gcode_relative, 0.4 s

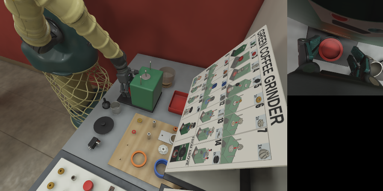R 548 -151 816, 22 -1 -98, -1 -100 0, 91. Camera 879 -715 1491, -26 61 -75, 93 37 -2

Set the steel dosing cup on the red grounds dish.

G91 G1 X-27.7 Y-59.5 Z31.3 A0.1 B-0.2 C7.7 S71.6
